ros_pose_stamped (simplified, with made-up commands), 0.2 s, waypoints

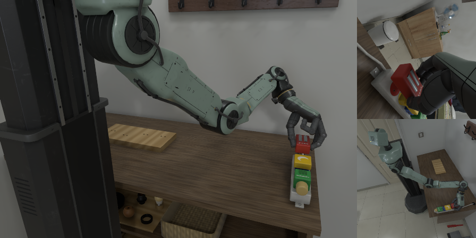R 455 499 906, 0 -55 -84, 100 1 -1, 39, tips 19 27 148, 30 86 150, 8 86 150, -14 52 67. Base. Camera 388 -468 1347, -36 86 -36, 93 37 -3
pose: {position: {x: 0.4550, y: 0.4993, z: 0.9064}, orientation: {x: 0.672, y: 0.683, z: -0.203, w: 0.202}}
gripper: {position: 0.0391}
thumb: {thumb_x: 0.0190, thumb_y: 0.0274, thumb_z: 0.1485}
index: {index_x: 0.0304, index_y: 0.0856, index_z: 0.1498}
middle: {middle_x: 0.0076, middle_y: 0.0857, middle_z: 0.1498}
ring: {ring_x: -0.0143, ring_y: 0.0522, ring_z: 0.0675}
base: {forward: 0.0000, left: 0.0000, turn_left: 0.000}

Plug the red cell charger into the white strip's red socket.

pose: {position: {x: 0.4546, y: 0.4992, z: 0.9036}, orientation: {x: 0.672, y: 0.684, z: -0.200, w: 0.202}}
gripper: {position: 0.0246}
thumb: {thumb_x: 0.0234, thumb_y: 0.0704, thumb_z: 0.1324}
index: {index_x: 0.0283, index_y: 0.0626, index_z: 0.1428}
middle: {middle_x: 0.0070, middle_y: 0.0625, middle_z: 0.1415}
ring: {ring_x: -0.0143, ring_y: 0.0523, ring_z: 0.0675}
base: {forward: -0.0001, left: 0.0000, turn_left: 0.000}
